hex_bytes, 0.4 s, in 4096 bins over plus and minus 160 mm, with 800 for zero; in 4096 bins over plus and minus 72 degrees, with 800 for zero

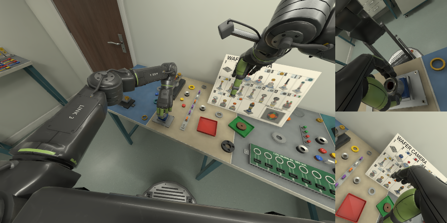R 238 242 329, 0 100 0, 42 0 91, 96, tips 15 -12 123, 21 106 124, 4 106 125, -13 107 122, -28 104 102. L -30 480 391, -1 100 0, 18 0 98, 36, tips 15 -22 125, 24 -71 126, 7 -74 126, -10 -40 66, -22 -39 60. Base. Head 6 50. Camera 547, 0 77 63, 100 0 0

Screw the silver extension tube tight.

7FC8038018008008000008008008008008008008008008008008008008008008007FB8168088007F9C62D508156D37A17EE8A17D17FB89A7C98018027C980D7FF7C8800800800800800
